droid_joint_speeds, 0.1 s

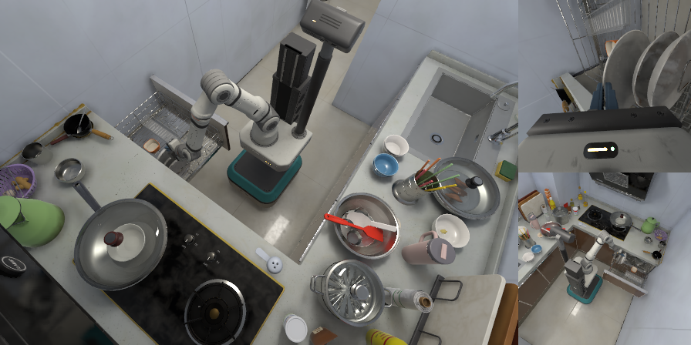R joints 22 29 128 -104 48 75, 466 -338 756, 12 -83 -55, 14 56 -82, 3. Torso joints 304. Base. Camera 692 386 1857, -34 -21 -92, -60 80 3

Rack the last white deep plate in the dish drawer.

[-0.02, 0.20, -0.12, 0.00, -0.03, 0.08, 1.00, 0.000, 0.000, 0.000, 0.00]
